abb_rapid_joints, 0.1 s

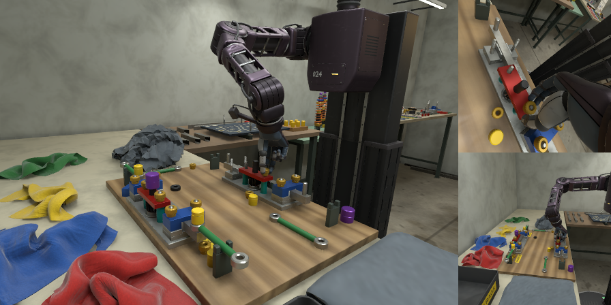R joints 89 1 -121 85 114 -75 -132, 385 38 98, 17 9 -98, -88 -44 -19, 25, tips 13 21 105, 20 58 106, 6 58 105, -8 34 55, -18 33 50. Torso joints 732. Base. Camera 879 545 319, -58 -78 -25, -81 59 3
MoveAbsJ [89.3,1.2,-120.9,85.1,114.3,-75.1,-132.3], vmax, fine, tool0;
g_MoveTo 24.8;
Set_thumb [12.9,20.6,104.6];
Set_index [19.6,58.1,105.6];
Set_middle [5.6,57.9,105.4];
Set_ring [-8.0,33.8,55.2];
Set_little [-17.9,32.9,50.2];
Set_torso [732.0];
Set_base [0.0,0.0,0.0];

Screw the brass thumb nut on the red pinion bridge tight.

MoveAbsJ [90.0,-0.2,-121.4,86.6,110.5,-77.3,-140.5], vmax, fine, tool0;
g_MoveTo 24.6;
Set_thumb [13.1,20.2,104.5];
Set_index [19.5,57.9,105.6];
Set_middle [5.6,57.8,105.4];
Set_little [-17.7,32.9,50.3];
